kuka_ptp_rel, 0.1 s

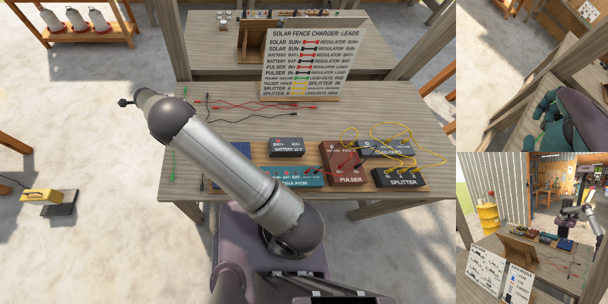R joints -55 67 -19 58 -16 31 58, 594 472 935, 0 -1 -100, 99 11 0, 13, tips 17 27 106, 17 67 108, 6 43 74, -10 40 66, -21 39 59. Torso joints 776. Base. Head 0 62. Camera 7 157 1642, 47 0 -88, 0 -100 0

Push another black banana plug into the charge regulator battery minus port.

PTP_REL {A1 -0.03, A2 0.53, A3 -0.13, A4 -0.13, A5 0.00, A6 -0.34, A7 0.26}
GRIP(13.7)
